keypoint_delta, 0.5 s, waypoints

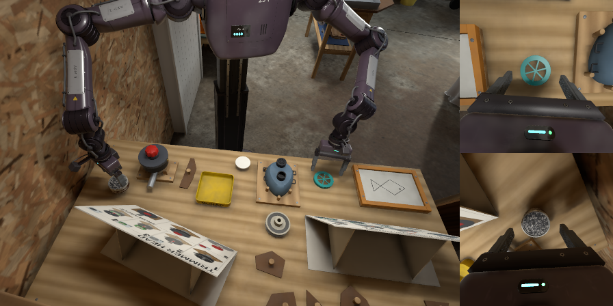R -411 818 530, 0 100 0, -79 0 61, 97. L 410 842 588, -7 95 -31, -98 0 21, 100. Base. Camera 902, 2 78 62, 100 -3 0

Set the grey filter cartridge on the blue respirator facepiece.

R502534500497499503504499497 L499537488504501499496501501 B500500500
